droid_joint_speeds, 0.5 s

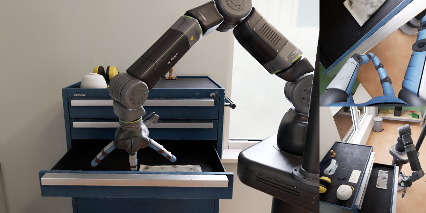R joints -32 40 35 98 131 -64 129, 349 377 137, 26 -24 -94, -73 59 -35, 0, tips 0 -6 147, 115 0 129, 0 8 147, -114 0 129. Camera -221 805 476, 71 -66 -23, -68 -73 0

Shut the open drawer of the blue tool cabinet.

[-0.10, 0.27, -0.16, -0.08, -0.16, 0.13, 0.23, 1.00, 0.000, 0.006, -0.003, -0.020, 0.000, 0.015, 0.000, -0.008, -0.005, 0.021, 0.000, 0.018]
